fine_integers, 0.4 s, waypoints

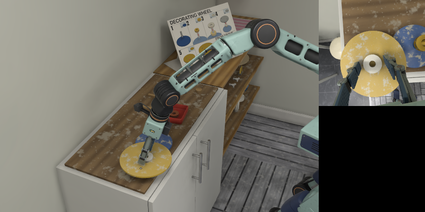R 476 542 95, 27 14 -95, 49 -87 1, 66. Camera -348 1213 1018, 61 -55 -56, -69 -72 -4
47641,54212,9456,-29373,-7676,-4651,6592

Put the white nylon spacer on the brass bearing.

47681,54195,9355,-29368,-7671,-4655,2590
